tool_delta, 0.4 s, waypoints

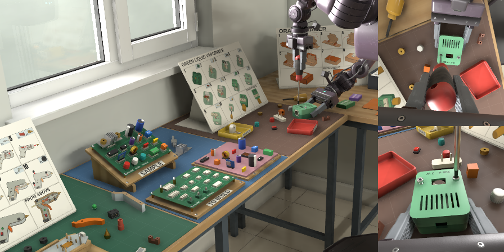R 441 721 1982, -81 45 -38, -42 1 91, 66. L 407 529 1995, 0 100 -1, 43 -1 -90, 33. Base. Camera 1478, -2 36 93, 100 6 0

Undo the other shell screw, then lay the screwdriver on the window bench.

R500500500500500500490 L497497502500501399490 B500500500
